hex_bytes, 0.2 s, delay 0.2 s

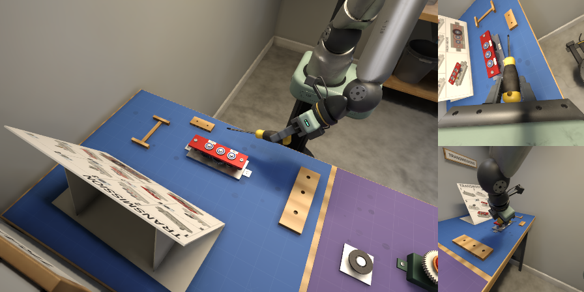R 188 522 448, -65 76 8, 58 43 69, 33. Camera 1496, 4 79 61, 100 -5 0

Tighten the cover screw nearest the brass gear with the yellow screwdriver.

8666DE78C7DE6D7AA1CB4
